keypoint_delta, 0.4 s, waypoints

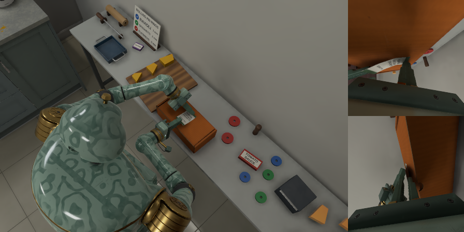R 15 1121 567, 75 19 63, -15 98 -12, 12. L 82 1126 618, 65 63 -42, 72 -35 60, 0. Base. Camera 1227, -1 88 47, 100 1 0

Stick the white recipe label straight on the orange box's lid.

R499501464464505534465505531 L500502500500502500500502500 B500500500
